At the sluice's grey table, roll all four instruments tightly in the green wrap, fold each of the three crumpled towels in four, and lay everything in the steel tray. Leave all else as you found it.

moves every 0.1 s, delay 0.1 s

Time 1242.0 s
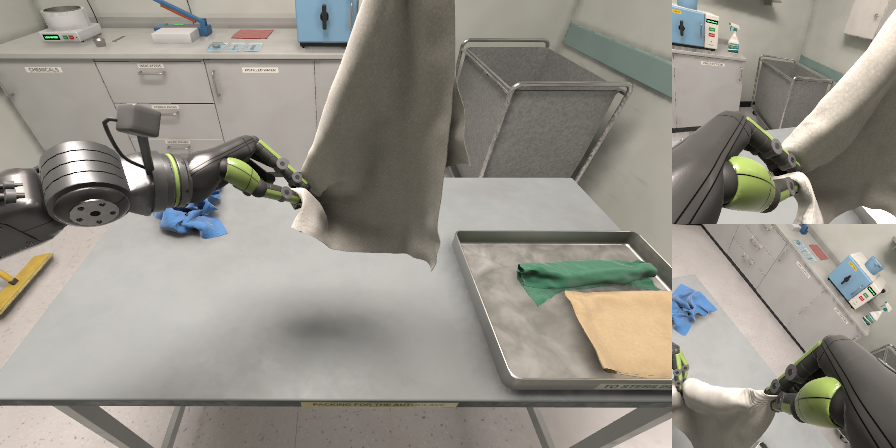C542 R520493339500600500466500594000t515546625i527551626m505551627r490543556l478542551e574499288 L489565339582557499485521403000t514461625i525448626m507449625r490457556l478458551e382558277 E500542

Lt501520499i501476500m499477500r500502505l501502507
Lt501524500i499478500m500476501r500502507l500501505
Li499483498
Lt500508500i499494498m500494500r500501504l500500502
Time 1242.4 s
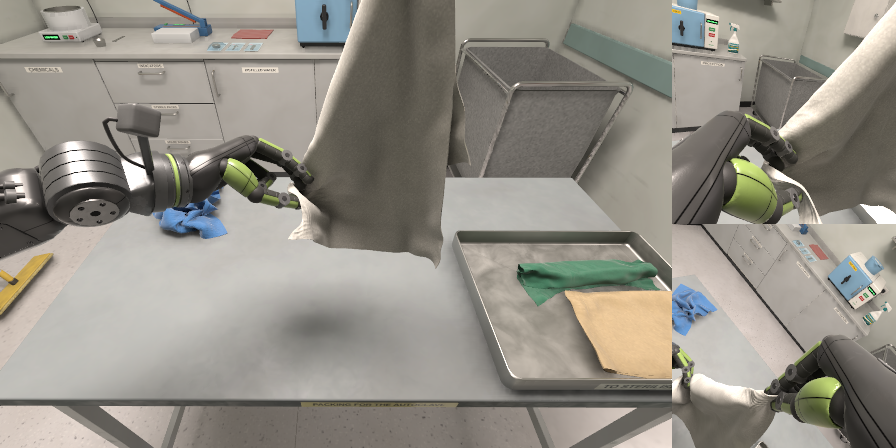C542 R520493339500600500466500594000t515546625i527551626m505551627r490543556l478542551e574499288 L489565339582557500485521403031t515475624i525429627m506429625r490459562l479461556e382558277 E500542

Lr500500502
hold
Ll501500501
hold
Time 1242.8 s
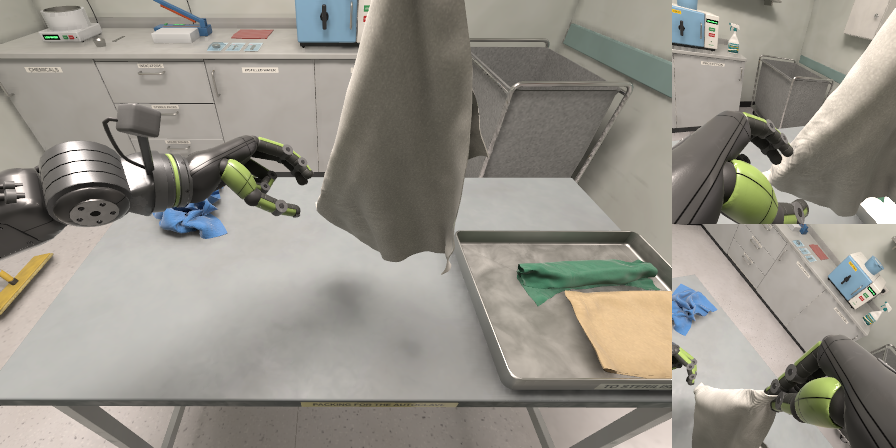C542 R520492339500600500466500594000t515546625i527551626m505551627r490543556l478542551e574499288 L489565339582557499485521403045t515483624i524423625m506423625r490460566l478461558e382558277 E500542

L500499499l500500501
L499499499
L497500499
L495500499
